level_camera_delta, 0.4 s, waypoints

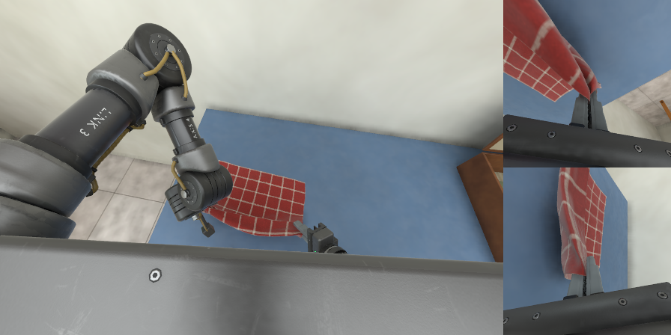R 141 621 152, -40 58 70, -15 -80 58, 2. L -163 615 228, -11 94 33, -96 0 -30, 2. Base. Head 3 60. Camera 754, 0 87 50, 100 0 0

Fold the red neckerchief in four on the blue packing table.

R502498503500500500501 L502497503500500500498 B500500500
